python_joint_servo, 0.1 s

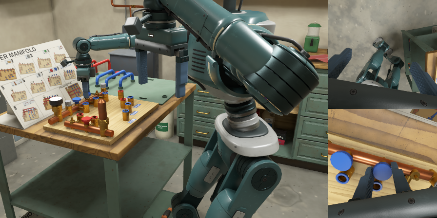R joints 70 55 -71 80 79 -91 25, 518 -369 935, 0 0 -100, -3 -100 0, 32. L joints 128 78 -87 129 -57 115 -86, 270 309 1186, 0 1 -100, 58 -82 0, 110. Torso joints 430. Base. Camera 340 953 1399, -11 -92 -39, -99 12 0
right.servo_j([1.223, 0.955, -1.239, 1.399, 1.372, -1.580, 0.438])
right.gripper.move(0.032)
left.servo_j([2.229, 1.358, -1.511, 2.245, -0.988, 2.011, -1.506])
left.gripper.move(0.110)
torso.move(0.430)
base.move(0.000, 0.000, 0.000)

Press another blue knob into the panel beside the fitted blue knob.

right.servo_j([1.222, 0.953, -1.238, 1.396, 1.371, -1.580, 0.439])
right.gripper.move(0.022)
